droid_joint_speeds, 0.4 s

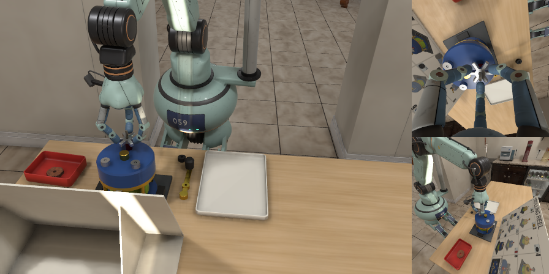R joints -1 21 78 -1 71 -132, 531 3 170, 0 -1 -100, -68 73 0, 36, tips 0 -26 146, 22 13 147, -22 13 147. Torso joints 158. Base. Camera 1197 334 661, -80 -18 -57, -22 98 0

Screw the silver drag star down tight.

[0.00, 0.01, 0.01, 0.00, -0.01, -0.01, 0.75, 0.000, 0.000, 0.000, 0.000, 0.000, 0.000, 0.000, 0.000, 0.000, 0.000, 0.000, 0.000, 0.000]
